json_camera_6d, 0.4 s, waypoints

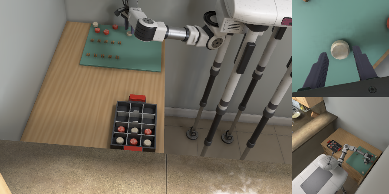R -97 -401 1838, -8 67 73, -67 -58 46, 42. Base. Camera 1140, 8 -67 -74
{"arm": {"position": [-0.097, -0.401, 1.838], "rotation": [-0.740, 0.455, -0.496, -0.668, -0.583, 0.462], "gripper": 0.042}, "base": [0.000, 0.000, 0.000]}

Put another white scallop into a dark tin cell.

{"arm": {"position": [-0.098, -0.387, 1.852], "rotation": [-0.740, 0.455, -0.496, -0.668, -0.584, 0.461], "gripper": 0.042}, "base": [0.000, 0.000, 0.000]}
